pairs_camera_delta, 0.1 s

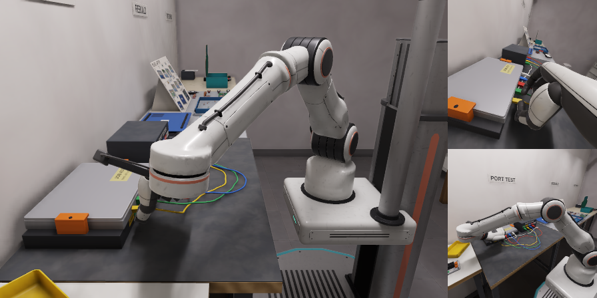R -177 126 716, -42 72 56, 9 -57 81, 9, tips 22 44 155, 26 84 157, 9 63 90, -14 60 80, -32 59 73. Base. Camera 417, 0 -94 -35

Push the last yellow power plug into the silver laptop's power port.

position x=+24 y=-36 z=+24 rotation rx=+0.0 ry=+0.2 rz=+0.0 grip=+2 thumb thumb_x=+3 thumb_y=-1 thumb_z=+0 index index_x=-1 index_y=+4 index_z=-1 middle middle_x=+0 middle_y=-1 middle_z=+8 ring ring_x=+0 ring_y=-3 ring_z=+10 little little_x=+0 little_y=-1 little_z=+6 | base forward=+0 left=+0 turn_left=+0.0
